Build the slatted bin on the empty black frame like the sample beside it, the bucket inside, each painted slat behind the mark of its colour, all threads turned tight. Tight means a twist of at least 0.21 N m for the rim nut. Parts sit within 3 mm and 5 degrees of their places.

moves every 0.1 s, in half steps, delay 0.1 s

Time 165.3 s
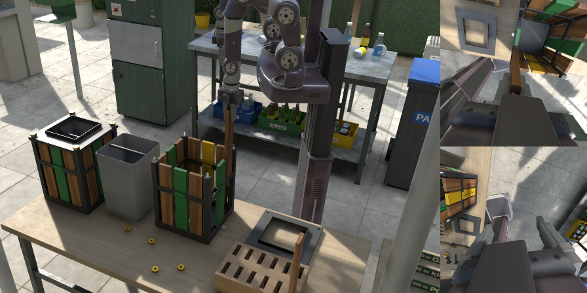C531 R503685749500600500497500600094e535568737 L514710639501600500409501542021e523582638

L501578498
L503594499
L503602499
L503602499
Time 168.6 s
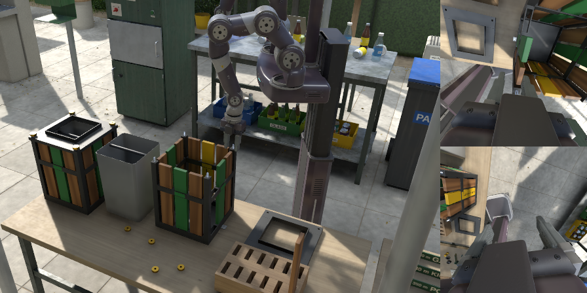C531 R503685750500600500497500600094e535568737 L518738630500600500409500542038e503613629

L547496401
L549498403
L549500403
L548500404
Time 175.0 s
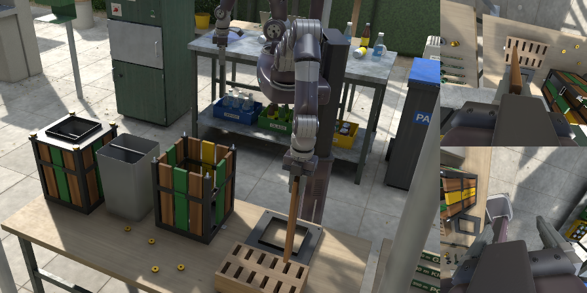C531 R503685749500600500497500600094e535568737 L564708522501600500409501542020e565595565

L438468581
L436482585
L435490586
L436498587
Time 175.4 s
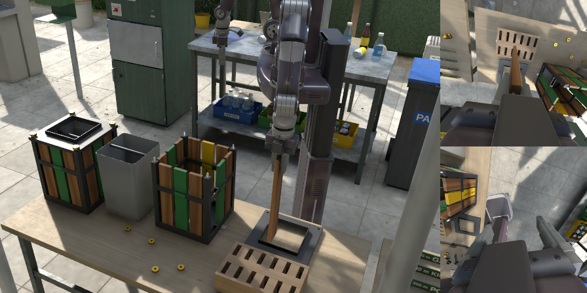C531 R503685749500600500497500600094e535568737 L551701538501600500409501542020e557584575

L436500587
L435500589
L435502589
L435502586
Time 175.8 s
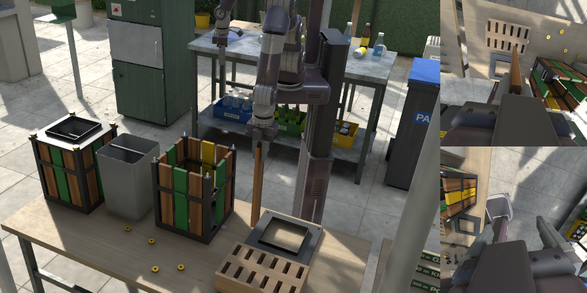C531 R503685749500600500497500600094e535568737 L537701557501600500409501542020e547579582

L435500586
L437500586
L436502587500500500500
L435502589
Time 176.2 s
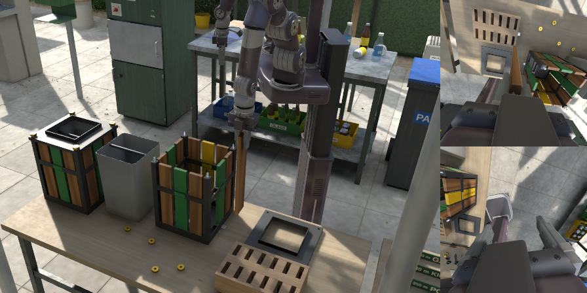C531 R503685749500600500497500600094e535568737 L523702575501600500409501542020e535578592

L435502589
L436502587
L442500579
L449500569
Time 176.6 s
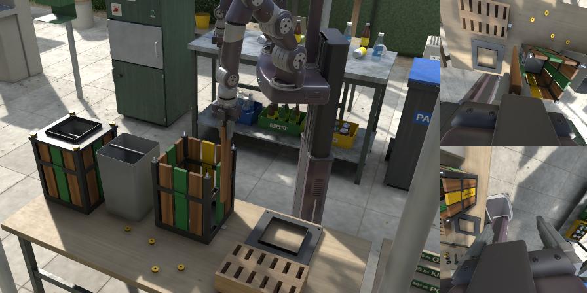C531 R503685749500600500497500600094e535568737 L508703593502600499409502542020e524578604

L460500555
L474500538
L484498523503502502500
hold
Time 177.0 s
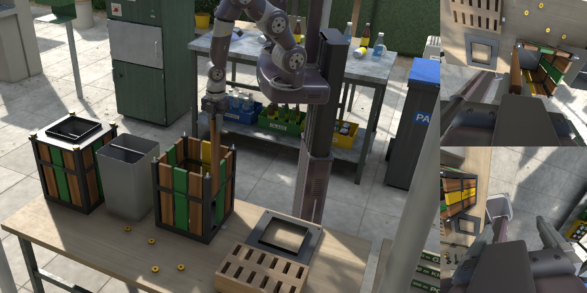C531 R503685749500600500497500600094e535568737 L499703605502600499409502542021e518579613

hold
hold
L502498501
L502500501
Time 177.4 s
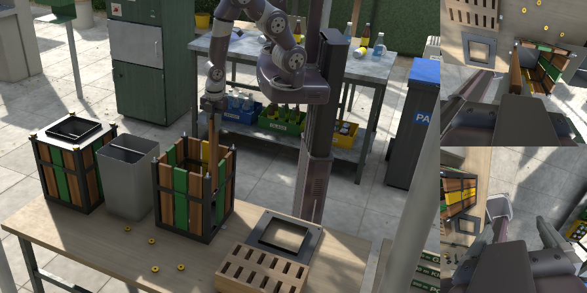C531 R503685749500600500497500600094e535568737 L499703606502600500409501542020e517579614

L502506501499500502500
L503514499
L504522501
L504530501
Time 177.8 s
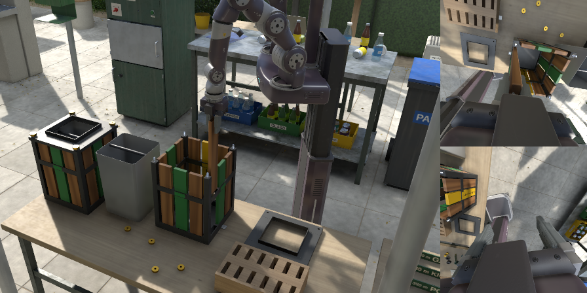C531 R503685749500600500497500600094e535568737 L498706606501600500409501542020e516580613

L504536501
L502546501
L502564501
L502580501
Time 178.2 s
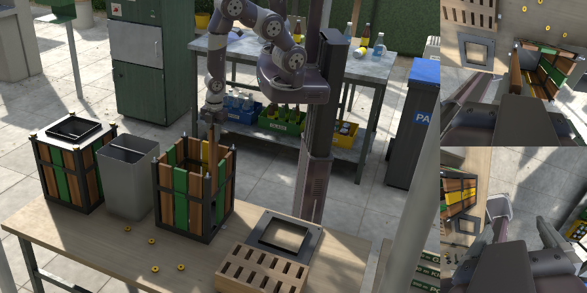C531 R503685749500600500497500600094e535568737 L498716606501600500409501542021e510588611

L503590502
L504594501
L504594501
L503590502
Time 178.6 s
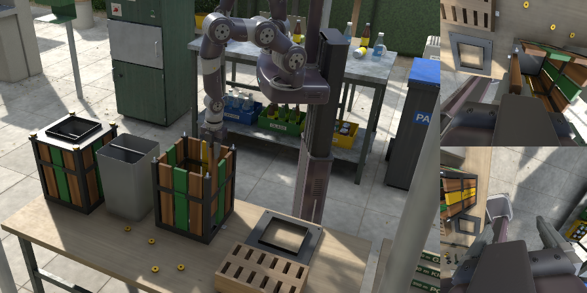C531 R503685749500600500497500600094e535568737 L498737606501600500409501542021e500606607

L503576502
L502560501
Re496500502 L502544501e585552531
Re495500504 L502534501e589542533
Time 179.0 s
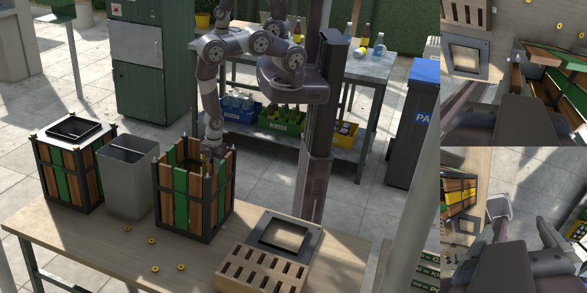C531 R503685749500600500497500600094e536568737 L499753606501600500409501542021e496624606

Re496500502 L507530504e570538525
Re495498504 L506530502e533538512
Re495500504 L502530501e509534504
Re496500502 L500530500e503532502
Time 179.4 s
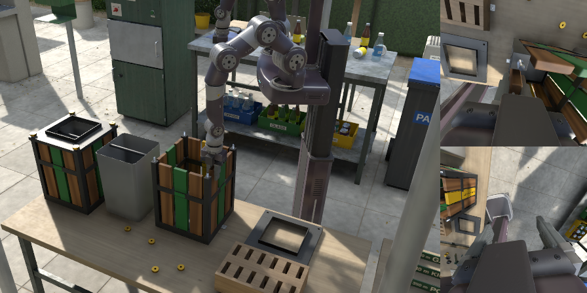C531 R503685749500600500497500600094e535568738 L499761606501600500409500542021e506633609

Re498500503 L500524500e502526501
L502514501e501518503
L502504501e501508503
Le503506502
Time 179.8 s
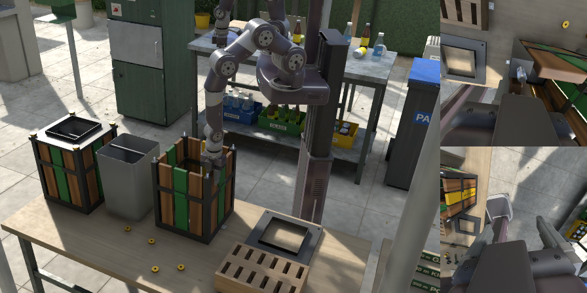C531 R503685749500600500497500600094e534567738 L499765607501600500409501542021e506638609

hold
hold
L500502500500500500517e489502498
hold
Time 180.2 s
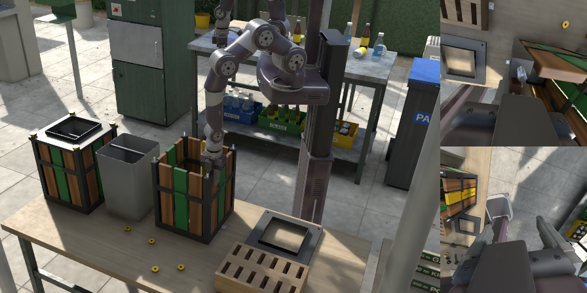C531 R503685749500600500497500600094e534568738 L499765607501600500409501542020e506638609

hold
hold
L504494501
L504484501
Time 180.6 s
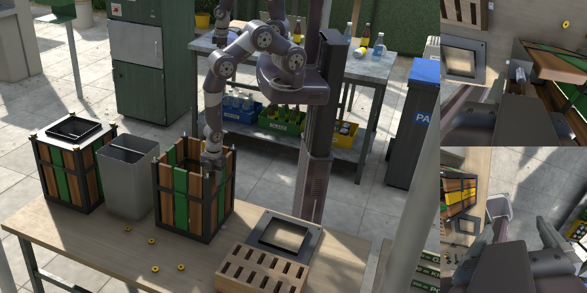C531 R503685749500600500497500600094e534567738 L499766607501600500409501542038e505639609

L502468501
Re501500498 L502448501e519452508
Re502502497 L502428501e523434508
Re504502498 L502416501e519420508
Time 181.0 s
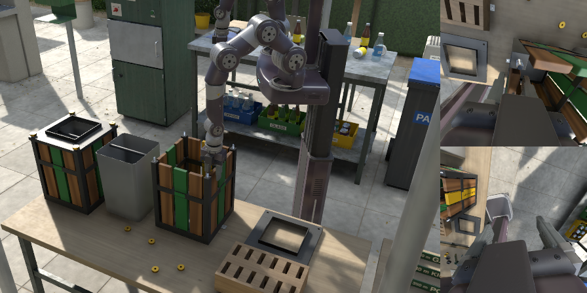C531 R503685749500600500497500600094e534567738 L499757607500600500409500542038e507632610

Re504502501 L502412501500500500500e520418509
L503422499e527432511
L503440499
L500460500
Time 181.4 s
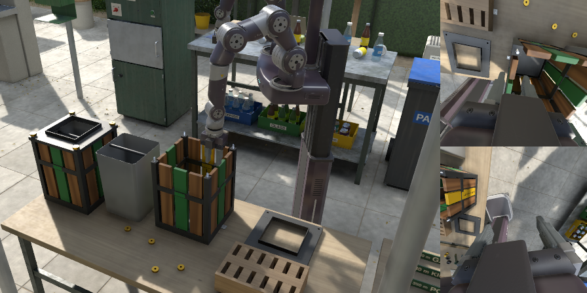C531 R503685749500600500497500600094e535568737 L499740607500600500409500542038e512616612

L502478501
hold
hold
hold
hold
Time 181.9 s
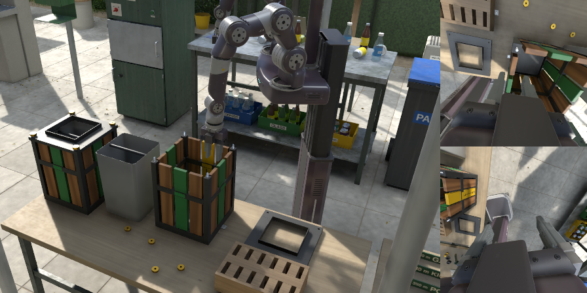C531 R503685749500600500497500600094e535568738 L499736607500600500409500542038e514610613

L503498499
L504498498
hold
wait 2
B502499504
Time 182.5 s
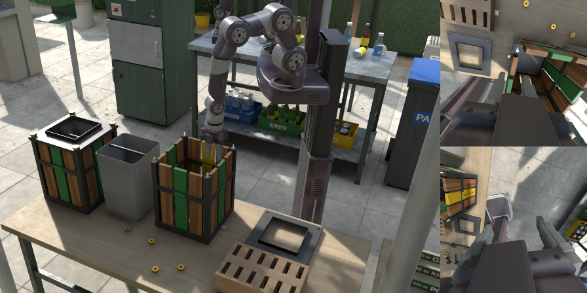C531 R503685749500600500497500600094e535568738 L499736606500600500409500542038e514610612

B507496512
B513493523
B519490535
B525487545
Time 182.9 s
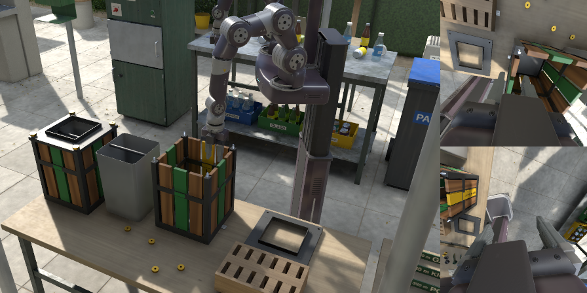C531 R498685747500600500494500600094e530568737 L500736605500600500408500539038e514610612

B531485554
B535483562
B539481568
B542480573
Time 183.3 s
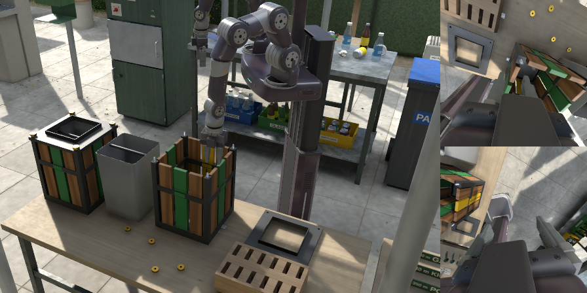C531 R475685740500600500478500598094e508568734 L499736599500600500403500524038e513610607

B543480576
B544479578
B543479577
B542480575
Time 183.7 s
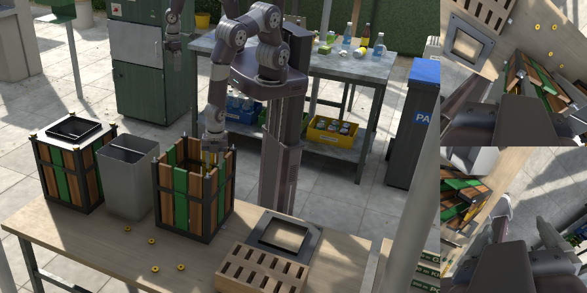C531 R444685721500600500456500590094e478568724 L500736590500600500400500501038e512610601

B541481572
B537482565
B533484559
B529486552
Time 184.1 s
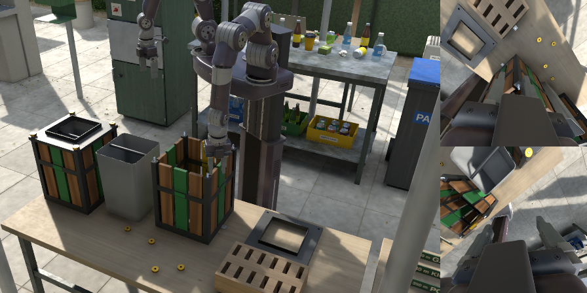C531 R420685698500600500438500578094e453568708 L503736582500600500402501479038e512610596

B524488542
B518491532
B511494521
B505497509
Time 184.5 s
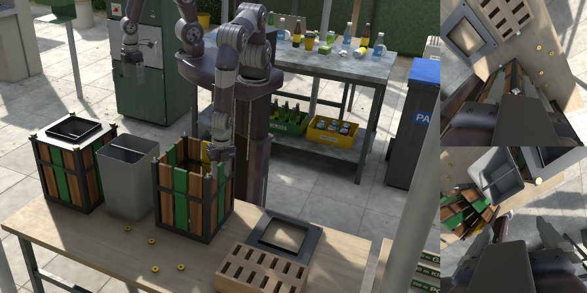C531 R408685681500600500428500569094e439567695 L506736577500600500406501466038e513610592

hold
hold
hold
hold
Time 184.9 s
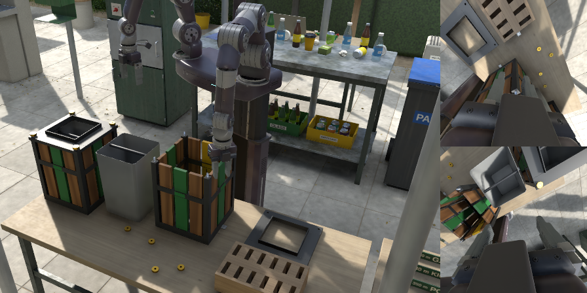C531 R408685679500600500427500568094e438567694 L507736577500600500406500465038e513610592

hold
hold
hold
hold
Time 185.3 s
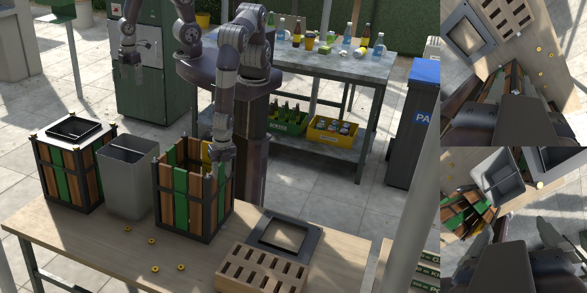C531 R407685679500600500427500568094e438568694 L506736576500600500406500465038e513610592

R503498495500504500460
R506500484500510500460
R506508470500520500460
R504516462500528500488
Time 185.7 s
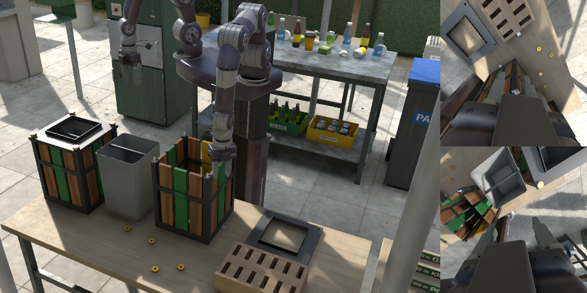C531 R408685677500600500429500571062e438568693 L507736576500600500406500465038e513610592

R502528461499532502500
R501540467499536502500
R498550474498536499500
R495560479498536499500
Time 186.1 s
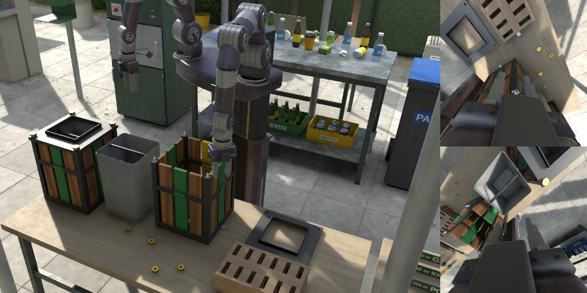C531 R408691669500600501448499585050e433572685 L506736576500600500406500465038e513610592

R493564481499536502500
R492564480499538502500
R493562481499538502500
R493564481499538502500
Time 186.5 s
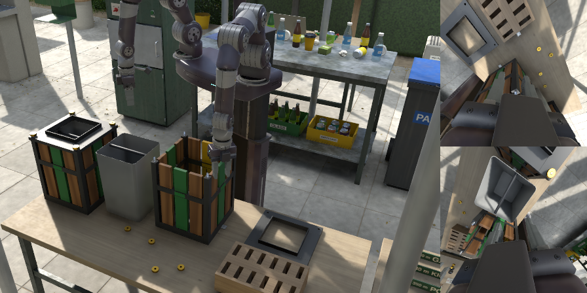C531 R406705664500600501473499596050e424582677 L506736576500600500406500465038e513610592

R493564481497536501500
R492562483497536501500
R491562482499536502500
R492562480499536502500
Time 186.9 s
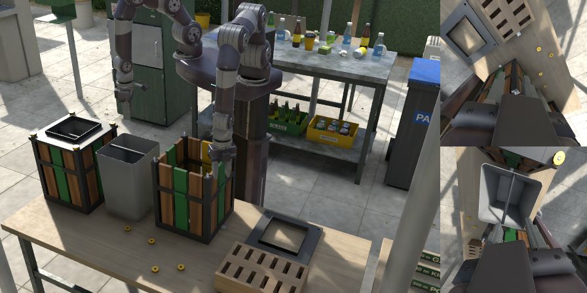C531 R404719659500600500501500600050e417595669 L507736576500600500406500465038e513610592

R495562482499536502500
R496560485499536502500
R497552491499532502500
R498544496499526502500
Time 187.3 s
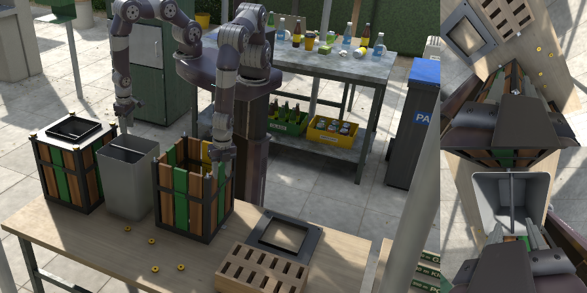C531 R402733654500600500529500596050e413608663 L506736576500600500406500465038e513610592

R500530500499516502500
R502516501499510502500
R502506501
hold
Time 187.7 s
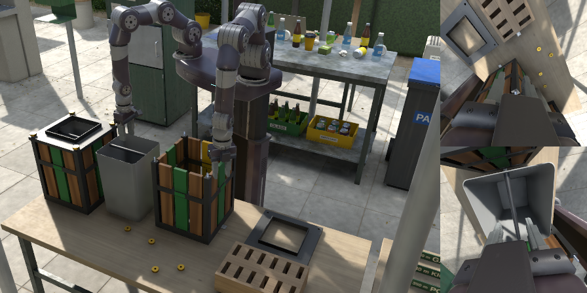C531 R402741654499600500542501591050e411615661 L506736576500600500406500465038e513610592

hold
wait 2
R501498503
R502496504
hold
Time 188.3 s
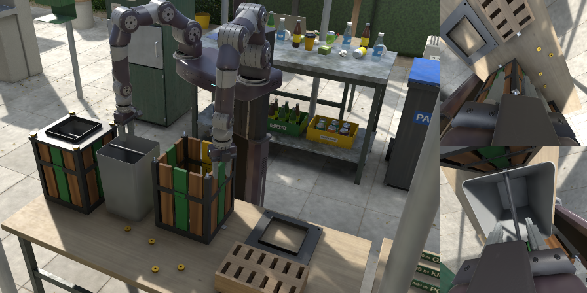C531 R402741654499600500543501590050e411616661 L506736576500600500406500465038e513610592

hold
hold
R499508502
R501520503
R502538504
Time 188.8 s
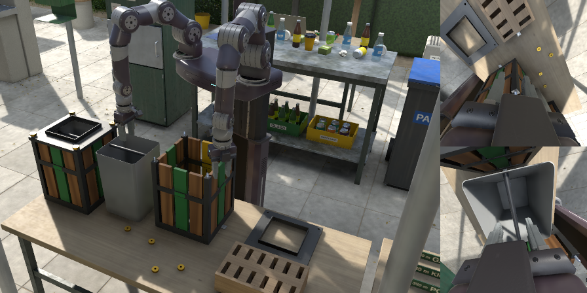C531 R402741654499600500543501590050e411616662 L507736576500600500406500465038e513610592

R502552504500498500500
R502558504
R502556504
R503550502
